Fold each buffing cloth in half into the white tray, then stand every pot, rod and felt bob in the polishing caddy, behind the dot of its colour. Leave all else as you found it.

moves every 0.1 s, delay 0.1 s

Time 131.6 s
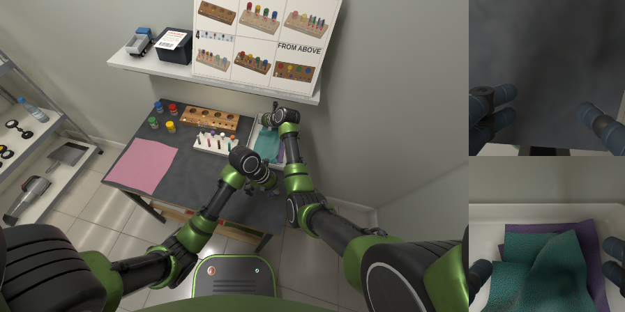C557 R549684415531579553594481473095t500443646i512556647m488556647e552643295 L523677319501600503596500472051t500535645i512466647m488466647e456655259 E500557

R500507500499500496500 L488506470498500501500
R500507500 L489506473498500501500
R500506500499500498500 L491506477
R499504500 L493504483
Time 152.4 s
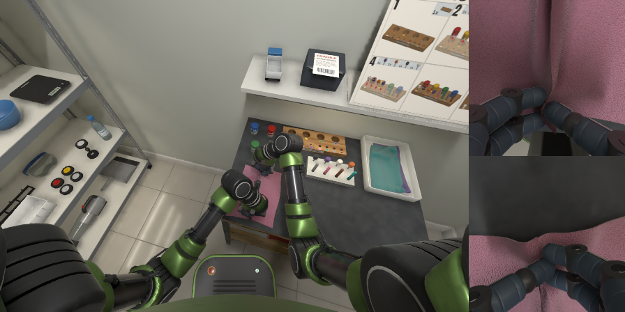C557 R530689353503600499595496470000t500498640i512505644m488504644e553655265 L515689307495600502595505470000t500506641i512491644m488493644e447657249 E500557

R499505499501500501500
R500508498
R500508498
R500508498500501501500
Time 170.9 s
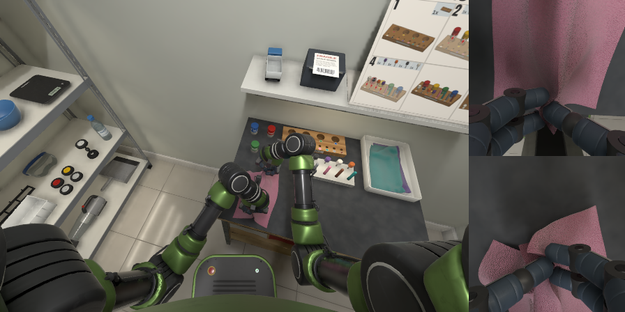C557 R533679349495600502593505463000t500497641i512507644m488508644e554656261 L517678306501600500595499470000t500505641i512493644m488493644e449657251 E500557

R498480501503500504500t500514492i500485493m500484493 L501482499499500495500
R498479501504500504500 L500481499498499495500m500514493
R498479501504500504500 L500480499498499494500
R498479500505501504500t500515492 L500479499498499493500
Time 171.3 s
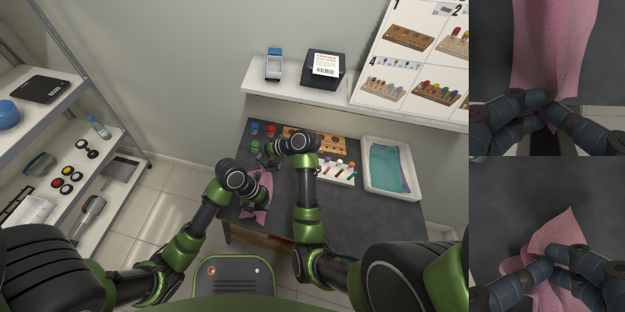C557 R532672350491599507592511463000t500496641i512507644m488508645e555656262 L517672306507600498595492471000t500505641i512493644m488493644e449657252 E500557

R498479500505501504500 L501479498498499493500
R498479500505501504500 L501479498498499493500
R498482500505500504500 L500481499498499493500
R498484501504500503500 L500484499498499494500
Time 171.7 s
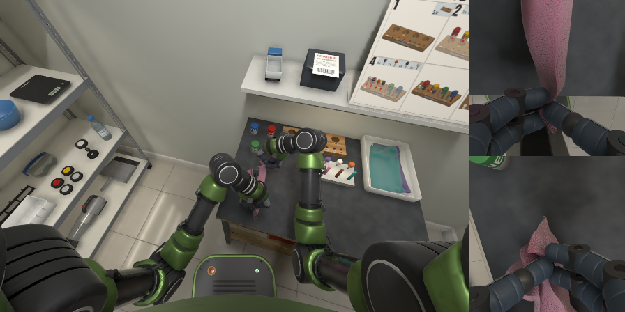C557 R532665350486598513591518463000t500497641i512507644m488508645e555656261 L518665306516599496595484472000t500505641i512493644m488493644e449657253 E500557

R498489500503500502500 L500489499498499496500
R499492500502501501500 L500492499499499497500
hold
hold
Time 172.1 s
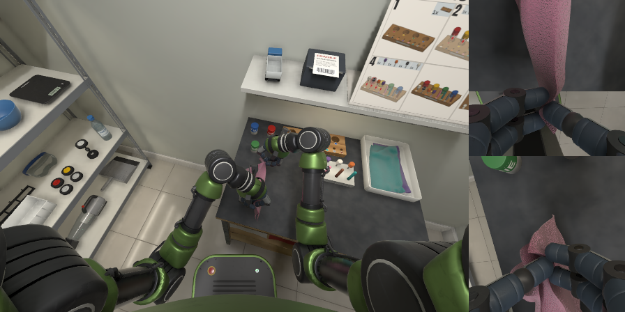C557 R531662350484598515591520464000t500497641i512507644m488508645e555656261 L518662306520598494594479474000t500505641i512493644m488493644e450657253 E500557

R499499500501500500500
hold
hold
hold
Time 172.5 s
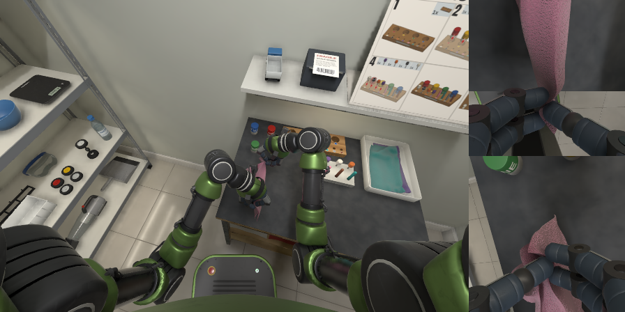C557 R531662350484597516591521464000t500497641i512507644m488508645e555656261 L518661306520598494594479474000t500505641i512493644m488493644e450657253 E500557

R500500499
hold
hold
hold
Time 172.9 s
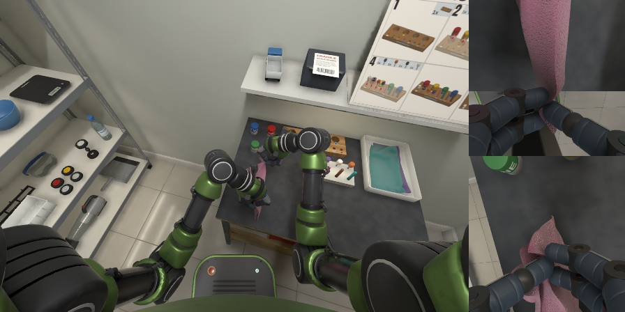C557 R531662350484597516591521464000t500497641i512507644m488508645e555656261 L518661306520598494594479474000t500505641i512493644m488493644e450657253 E500557

R500500500
hold
hold
hold
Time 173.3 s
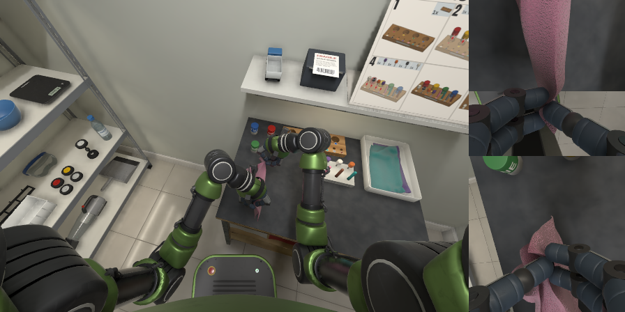C557 R531662350484597516591521464000t500497641i512507644m488508645e555656261 L518661306520598494594479474000t500505641i512493644m488493644e450657253 E500557

hold
hold
hold
B500499500
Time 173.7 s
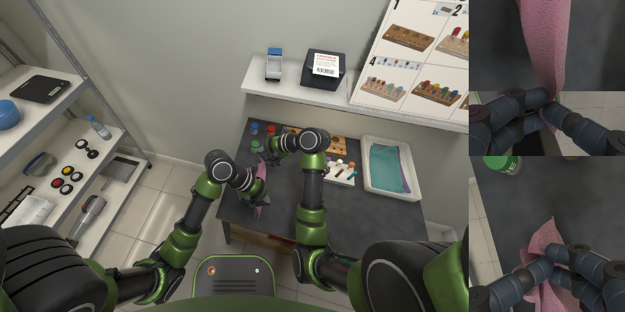C557 R531662350484597516591521464000t500497641i512507644m488508645e555656261 L518661306520598494594479474000t500505641i512493644m488493644e450657253 E500557

B498494500
B496487500
B494478500
B492470500
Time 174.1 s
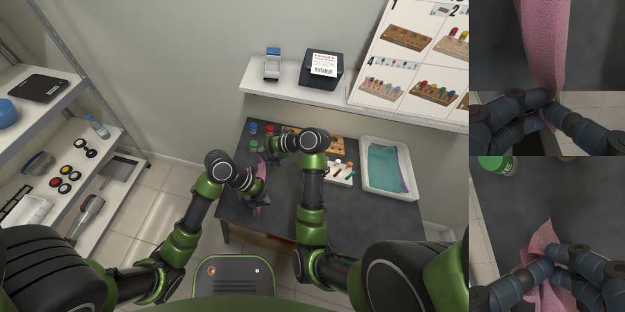C557 R532662350484598516591520464000t500497641i512507644m488508645e557656261 L519661306521598494594478474000t500505641i512493644m488493644e451657253 E500557

B489463500
B487457501
B486451501
B485446500
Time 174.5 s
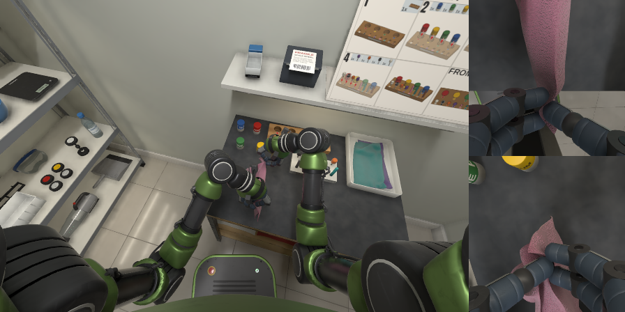C557 R531662350484597516591521464000t500497641i512507644m488508645e556656261 L518661306521598494594479474000t500505641i512493644m488493644e450657253 E500557

B483442500
B482438501
B481434501
B481432500
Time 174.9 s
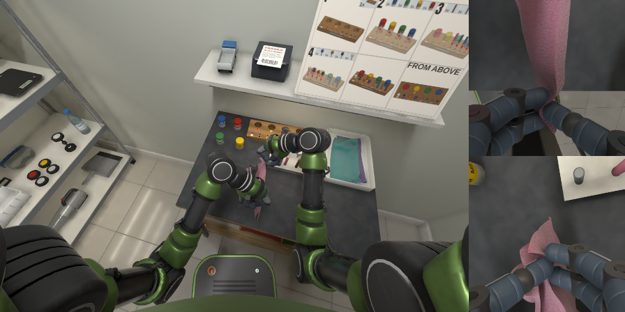C557 R531662350484597516591521464000t500497641i512507644m488508645e555656261 L518661306520598494594479474000t500505641i512493644m488493644e450657253 E500557

B480431500
B480431500
B480432501
B481434501
